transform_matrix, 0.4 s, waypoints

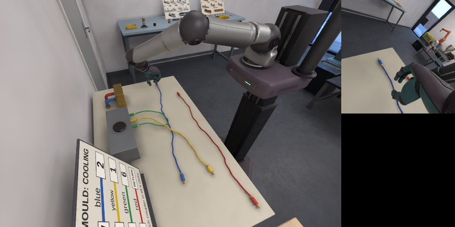R 496 -299 105, 1 0 -100, -90 -43 -1, 26, tips 15 26 124, 24 67 125, 7 67 125, -10 40 66, -22 40 59. Base. Camera 673 516 648, -24 -67 -70, -94 35 -1
matrix: 0.430 -0.903 0.006 0.496 -0.903 -0.430 0.004 -0.299 -0.001 -0.007 -1.000 0.105; gripper: 0.026; thumb: 0.015 0.026 0.124; index: 0.024 0.067 0.125; middle: 0.007 0.067 0.125; ring: -0.010 0.040 0.066; little: -0.022 0.040 0.059
base: 0.000 0.000 0.000

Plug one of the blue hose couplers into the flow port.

matrix: -0.029 -1.000 0.001 0.445 -1.000 0.029 0.002 -0.391 -0.002 -0.001 -1.000 0.074; index: 0.024 0.066 0.125; little: -0.021 0.040 0.059
